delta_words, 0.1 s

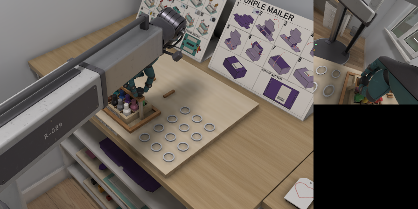R -73 719 871, 1 100 2, -94 1 -34, 19, tips 16 30 121, 24 64 123, 6 65 122, -8 30 76, -17 31 67. Base. Camera 868, -2 67 75, 100 3 0

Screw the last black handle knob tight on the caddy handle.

R left 1 cw 5 close 15t503524490i497485496m500489495r500499496l501499496 B500500500
